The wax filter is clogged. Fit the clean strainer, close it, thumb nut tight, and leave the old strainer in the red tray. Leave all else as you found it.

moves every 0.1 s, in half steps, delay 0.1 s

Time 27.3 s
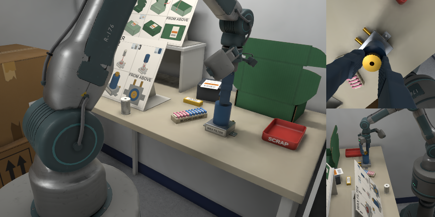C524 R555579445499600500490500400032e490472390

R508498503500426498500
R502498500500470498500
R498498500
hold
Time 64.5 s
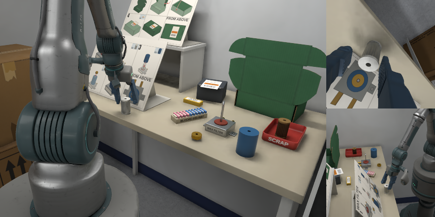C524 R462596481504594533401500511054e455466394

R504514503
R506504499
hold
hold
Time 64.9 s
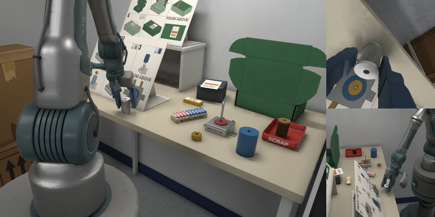C524 R462601482504595532401500511045e455468399

hold
R500496498502500500488
hold
hold
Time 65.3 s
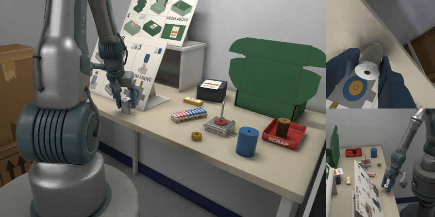C524 R462601482504594533401500511036e455468398

hold
R500498498500500500496
hold
hold
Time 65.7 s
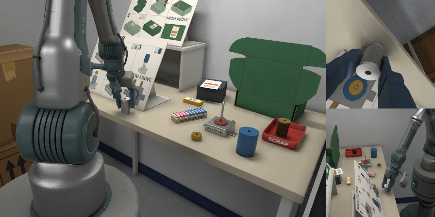C524 R462601482504594533401500511036e455468399

R501482496
R504468497500502500500
R517454492500504500500
R536450487500508500500
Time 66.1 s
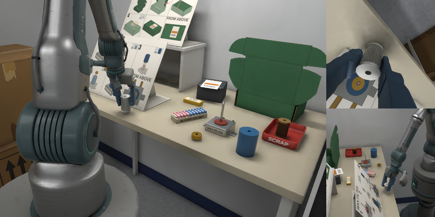C524 R464596482504594533401500513036e456466394

R570450475498516502500
R599454467498522502500
R616456461498526500500
R620456460496528497500
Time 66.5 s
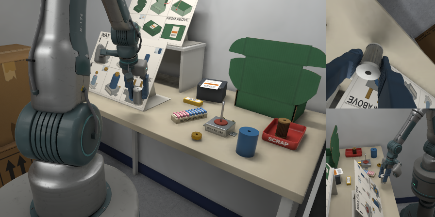C524 R482586476507595531403498526036e459464386

R623454458496530497500
R625456458498530498500
R625454458498530498500
R625456458498530498500
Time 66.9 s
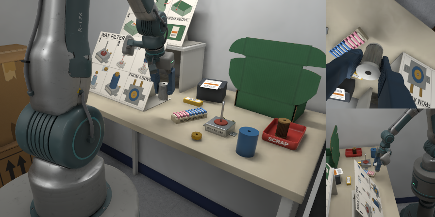C524 R507577468513595528411498545036e463462380

R624456460499530496500
R624458460499530496500
R626462460501530496500
R627472458501528496500
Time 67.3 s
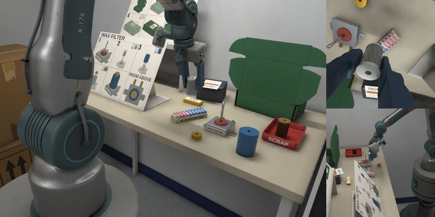C524 R532569461519595525422499563036e468463378

R614484461501526496500
R597494467501524496500
R565512478501516496500
R536522489501508496500
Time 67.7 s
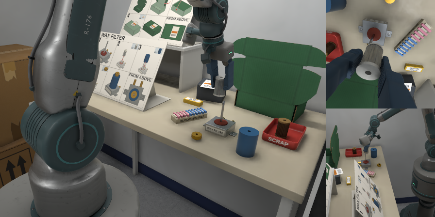C524 R553568454523595522433499574036e476465381

R513520496
R502506498500502498500
hold
hold
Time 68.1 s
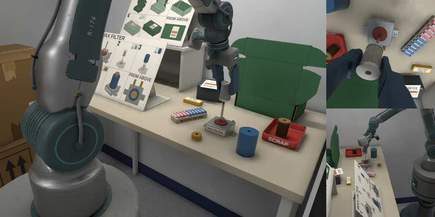C524 R554571454525594522434500575036e477465382

hold
hold
hold
R496498499
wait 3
R498500500
R498504500
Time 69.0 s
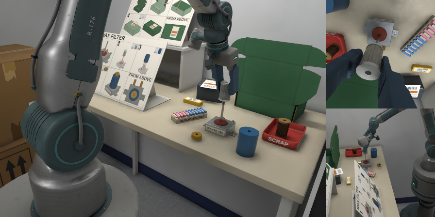C524 R554571454525594522434500575036e477465382

R498508500
R498510498
R498508498
R498504498
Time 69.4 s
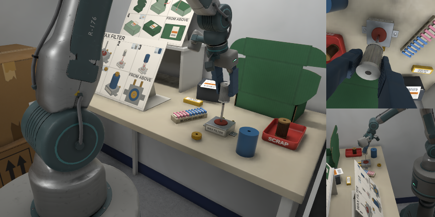C524 R554573454525594522434500575036e478466382

hold
hold
hold
R496514499
R496534499
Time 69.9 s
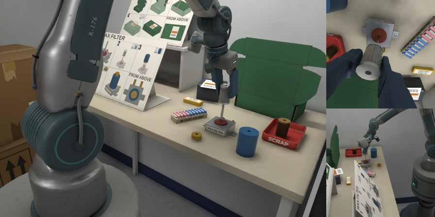C524 R554574454525594522434500575036e478466383

R498552500
R498558498
R498556498
R496550497
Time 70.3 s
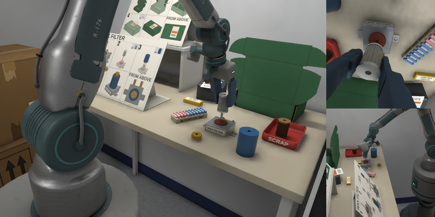C524 R554583454525594522434500575036e481468386

R498536500
R496522497500500500514
R498508498
hold
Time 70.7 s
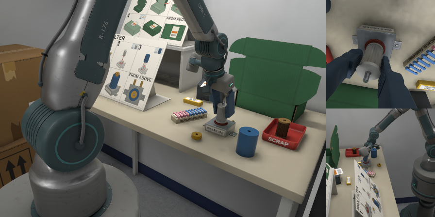C524 R554592454525594522434500575038e485470389

R498498500
hold
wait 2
R494484499
R488470496
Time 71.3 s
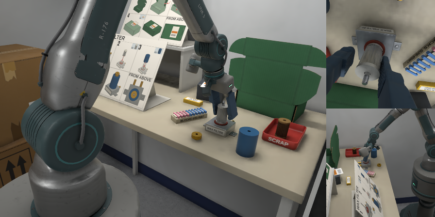C524 R554592454525594522434500575050e485470389

R481448491
R480436483500500500528
R482424471500502500500
R487428458500506500500
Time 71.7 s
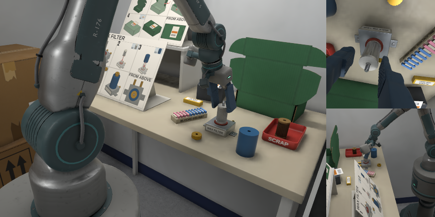C524 R551582452525594522434500575055e477465382

R502458436500514500500
R521494416498520502500
R531514405498524502500
R533518405500524500500
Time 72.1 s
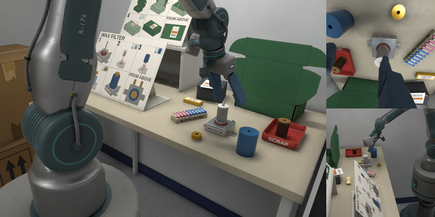C524 R552575440527594520441500581078e473463376

R528516411500522498500
R526518423498520498500
R521522450498514500500
R515526476
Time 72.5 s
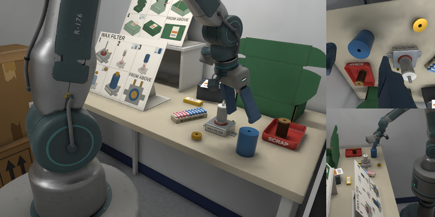C524 R559579421530594516455499589078e474463371

R507518493
hold
R498498498
hold
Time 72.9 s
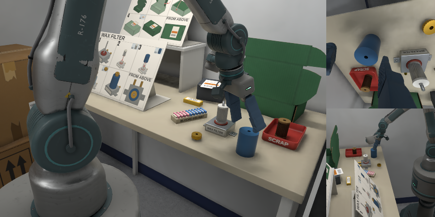C524 R560582420530594515456500590078e476463372

R498502500
R502514502
R508528503
R514540504
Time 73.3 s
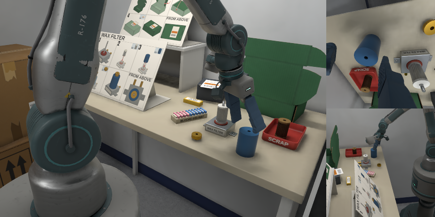C524 R561585420530594515456500590078e479464374

R515546506
R513548506
R513548506
R511542506
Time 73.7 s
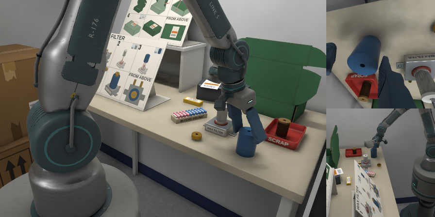C524 R564595421529594514456500590078e487468378

R510534503500500498494
R506516501
R503504496
hold
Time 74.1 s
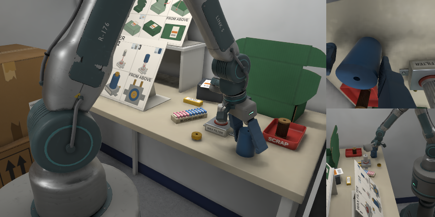C524 R567601422530594514456500590074e491470381

hold
hold
R496498499500500500485
hold
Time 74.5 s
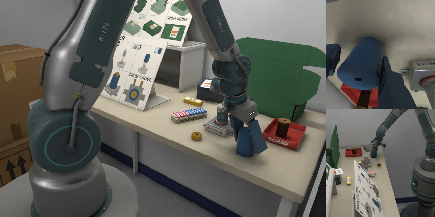C524 R567601421530594515456500590068e491470380

R498498500
hold
R498498500500500500492
hold
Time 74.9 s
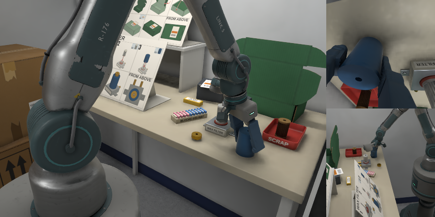C524 R567601421530594515456500590062e491470380

hold
R498482500
R498466500
R496442503
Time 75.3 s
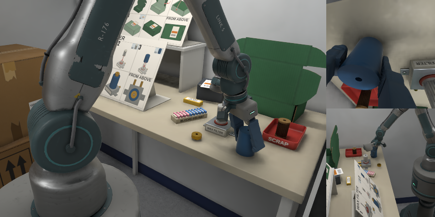C524 R567599421530594515456500590062e491469380

R493428509500498500500
R487412524500494500500
R480408542500490500500
R474408561500486500500
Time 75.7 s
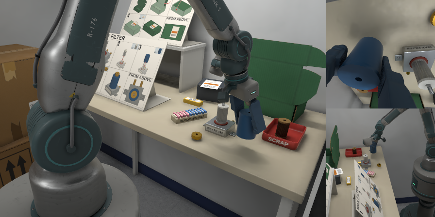C524 R565584425530594516454500589062e483466376

R470414573500484500500
R465424582500480500500
R462436588500478500500
R462466590500478500500
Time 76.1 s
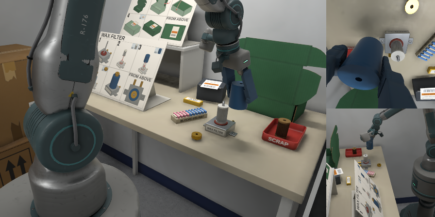C524 R558566442528594519442501581062e474463376

R464498586502480500500
R474526561502486500500
R484532532502492500500
R493524509
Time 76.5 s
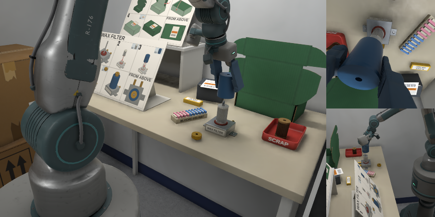C524 R552569456525594522434501575062e476465382

hold
hold
hold
R500514498
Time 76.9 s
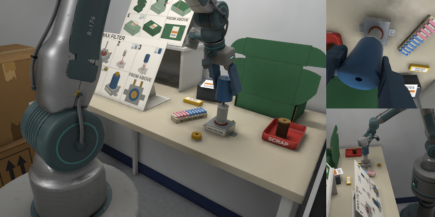C524 R552571456525594522434500575062e476465382

R500530498
R500544498
R500546500
R498554498
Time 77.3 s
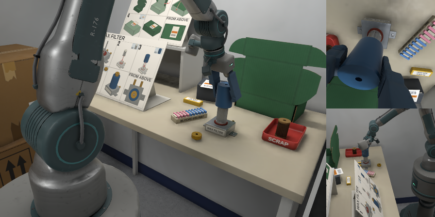C524 R553579456525594522434500575062e479467385

R498554498
R498546498
R498532498
R498522498
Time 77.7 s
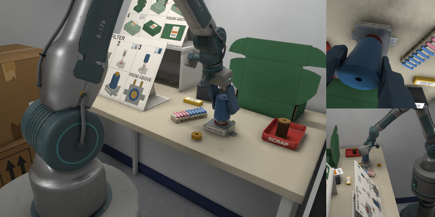C524 R553589456525594522434500575062e483469389

R498516498
R498514500
R498512500
hold
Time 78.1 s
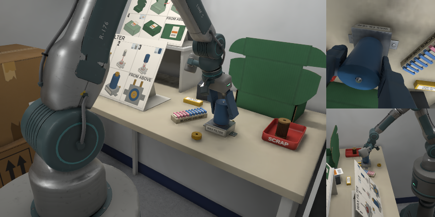C524 R553593456525594522434500575062e485470391

R498500498
hold
hold
R498500498500500500516
hold
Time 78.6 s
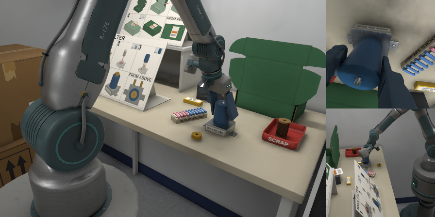C524 R553593456525594522434500575062e485470391

hold
hold
hold
hold
hold
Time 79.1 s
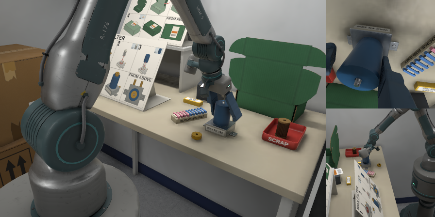C524 R553594456525594522434500575078e485470391

hold
R492484499
R486468496
R481446491
R480432485500500500469
R473420478496496501500
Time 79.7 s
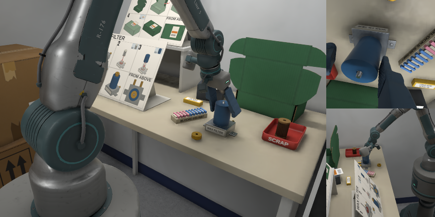C524 R551588455525594522434500575078e481468388

R464424469491492505500
R449460459485480510500
R438504449476470517500
R435542445471464522500
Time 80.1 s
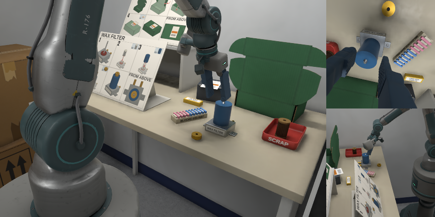C524 R543575449521596519429502570047e473464379

R436560447473466523500
R446570454479470519500
R456570464484476516500
R473558476490486511500
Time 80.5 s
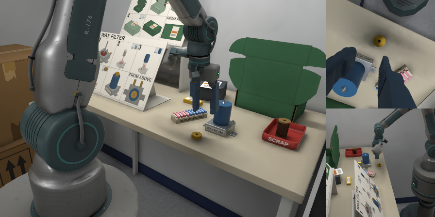C524 R530588438504600503413502549047e476465383

R485542488495494505500
R495520495
hold
hold
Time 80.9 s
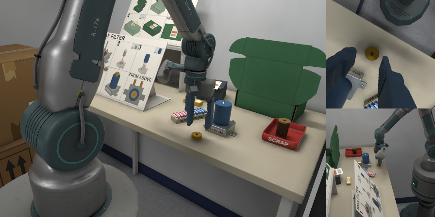C524 R528596436500600500411500545047e479467385

R498498498
R498500498
R500510498
R500522498
R500534498
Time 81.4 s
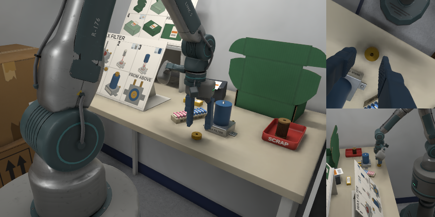C524 R528597436500600500411500545047e479467386

R498538498
R499534496
R501526496500500500493
R503514496
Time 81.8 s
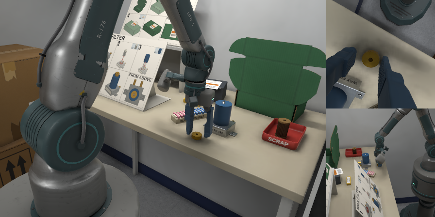C524 R528605435500600500411500545047e484470390

R503504496
hold
hold
R500496500500500500489
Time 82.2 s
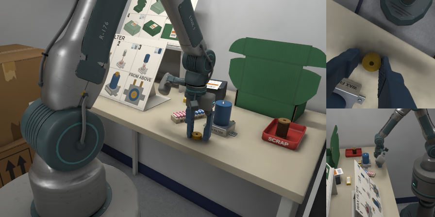C524 R529606435500600500411500545040e484470391

hold
R498498498
hold
R498498498500500500495
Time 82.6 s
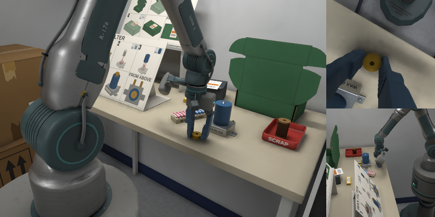C524 R529606435500600500411500545032e484470391

hold
hold
R498484500
R498468500
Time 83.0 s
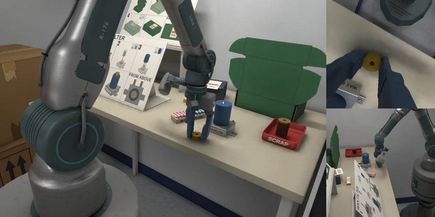C524 R529606435500600500411500545032e484470390

R498448498502496498500
R499436496500486498500
R499430492500464500500
R500432488500444502500
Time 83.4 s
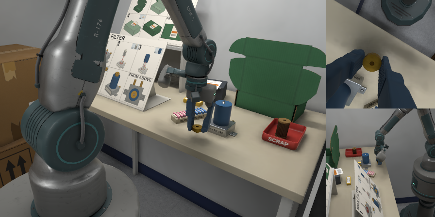C524 R529596434501600500408500539032e478466384

R502436486500430502500
R506440487500426500500
R511448493498424500500
R516456498498424500500
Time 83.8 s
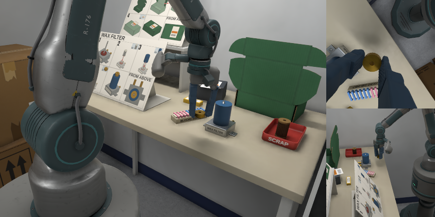C524 R530583432500600501401500490032e473464378

R522464503498426500500
R526468505500426500500
R527470510500424500500
R527472512500424500500
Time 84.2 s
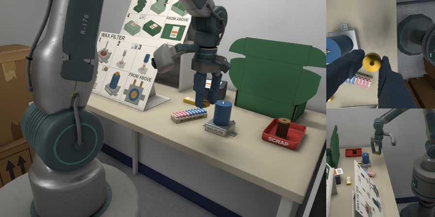C524 R534577433500600500416500445032e473464377

R529476512500424500500
R532478514500424500500
R536482517500424498500
R540488519500424498500
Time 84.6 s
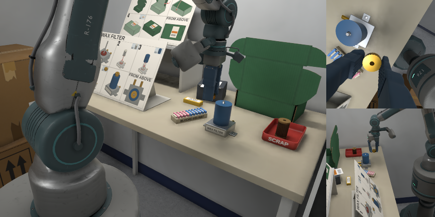C524 R541571436499600500464500407032e478465380

R543496524500426500500
R551502529500426500500
R552508531502430498500
R549514529502436498500
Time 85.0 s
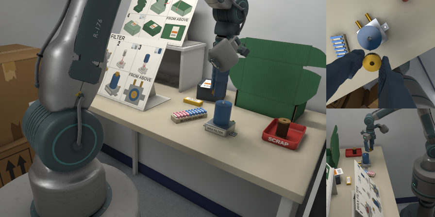C524 R551571442499600499517499401032e486469386

R534522521502454498500
R519528513500474498500
R505518505
hold
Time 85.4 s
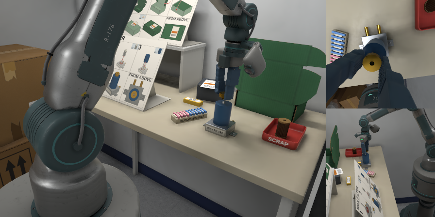C524 R558577446499600499544500410032e491473391

R498496500
hold
R498498500
R496502499
R496504497
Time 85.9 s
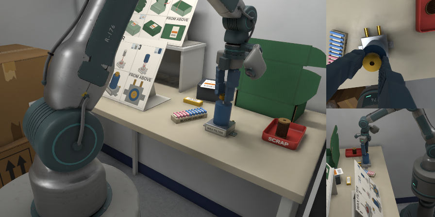C524 R558577446500600500544500410032e491473391

R496504497
R498502498
R498502500
hold
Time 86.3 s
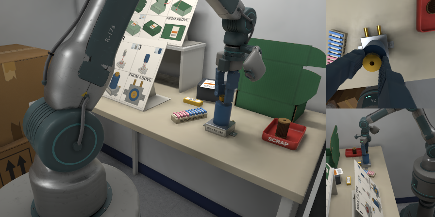C524 R558578446500600500544500410032e491473391

R498500500
hold
hold
R496500497500514500500
R492500497500532500500
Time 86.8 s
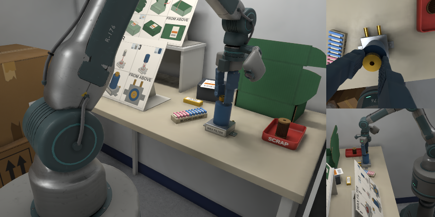C524 R557578446500600500541500409032e491473391

R490500497500554500500
R488500498500572500500
R484500500500592500500
R484500502500608500500
